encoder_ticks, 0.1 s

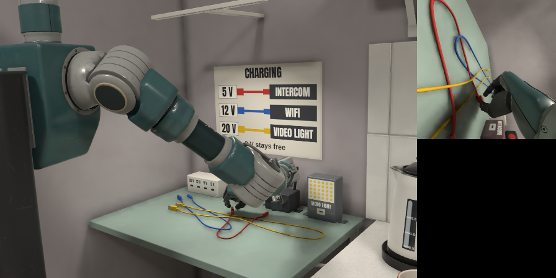R joints 34 38 -31 59 112 -74 -137, 591 -201 26, 52 42 -74, -38 89 24, 5, tips 15 33 124, 15 61 126, 6 44 74, -10 40 66, -21 39 60. Torso joints 852. Base. Camera -595 -589 455, 92 36 -17, 35 -93 -5
2430,2483,1691,2719,3324,1211,490,5,15,33,124,15,61,126,6,44,74,-10,40,66,-21,39,60,852,0,0,2048

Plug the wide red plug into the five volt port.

2444,2482,1695,2693,3327,1193,477,4,14,33,124,15,61,125,6,44,74,-10,40,66,-21,39,60,852,0,0,2048
